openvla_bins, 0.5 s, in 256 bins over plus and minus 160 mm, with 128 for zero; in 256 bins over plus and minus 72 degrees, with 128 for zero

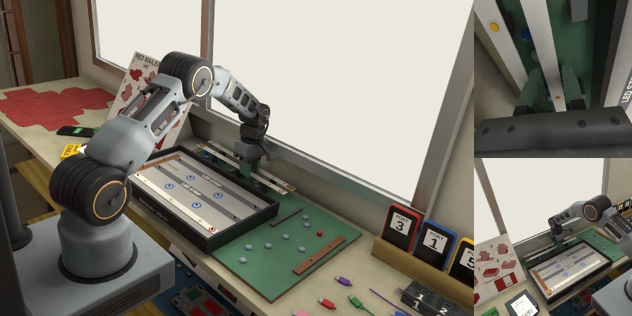R 38 37 1304, -6 88 47, -73 28 -63, 26. Base. Camera 698, 6 -88 -47

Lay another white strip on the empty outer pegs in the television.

128 128 128 128 128 128 0 128 128 128
